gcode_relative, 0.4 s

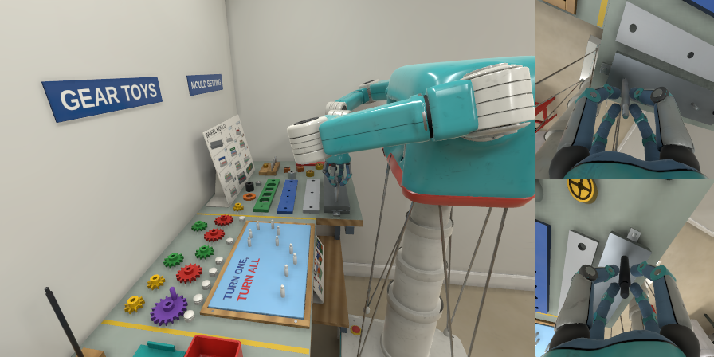R 290 -336 106, 0 -1 -100, -96 29 0, 26, tips 0 -20 123, 20 0 123, 0 20 124, -20 0 123. L 276 -86 107, 0 0 -100, 94 -35 0, 21, tips 0 17 123, 17 0 123, 0 -17 123, -18 0 123. Base. Camera 275 783 477, 26 -89 -37, -97 -25 -7

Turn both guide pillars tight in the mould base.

T1 G91 G1 X0.1 Y0.0 Z-0.1 A0.0 B0.1 C1.3 S23.1
T1 M100 (thumb) 0.0 2.1 0.1
T1 M100 (index) -1.7 0.0 0.0
T1 M100 (middle) 0.0 -3.1 0.0
T1 M100 (ring) 1.8 0.0 -0.1
T2 G91 G1 X0.0 Y0.0 Z0.0 A0.0 B0.0 C0.0 S19.3
T2 M100 (thumb) 0.0 -2.0 -0.2
T2 M100 (index) -2.6 0.0 -0.3
T2 M100 (middle) 0.0 2.1 0.0
T2 M100 (ring) 1.9 0.0 -0.2
